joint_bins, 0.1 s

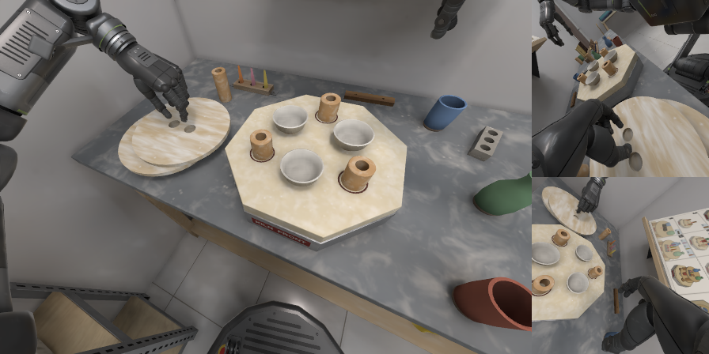R joints 152 49 -91 101 104 -79 7, 536 -176 259, 18 -18 -97, 70 71 0, 83, tips 15 -3 124, 24 96 126, 7 96 126, -10 40 66, -21 39 60. L joints 115 53 -76 69 124 -101 -75, 573 312 85, 0 -1 -100, 18 98 -1, 18, tips 15 -24 124, 16 -70 125, 6 -44 74, -10 -40 66, -22 -39 59. Torso joints 80. Base. Camera 251 17 359, 54 15 -83, 18 -98 -7

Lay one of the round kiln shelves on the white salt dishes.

128 128 128 128 128 128 128 221 128 128 128 128 128 128 128 128 128 128 128 128 128 128 128 127 126 128 124 128 125 123 47 128 128 128 128 128 128 128 128 128 128 128 128 128 128 128 128 128 128 128
